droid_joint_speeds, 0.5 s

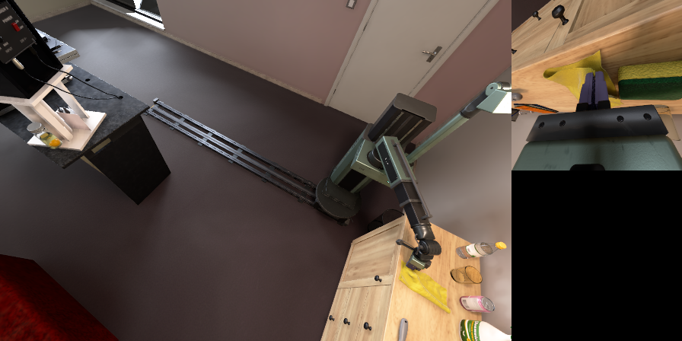R joints -30 93 93 6 -72 -47, 600 334 834, 22 24 -95, -95 26 -16, 2. Torso joints 537. Base. Camera 1193 -374 1937, -49 -22 -84, -52 85 8

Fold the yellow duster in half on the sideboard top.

[0.00, -0.008, -0.008, 0.02, 0.08, 0.08, 1.00, 0.010, 0.000, 0.000, 0.000]
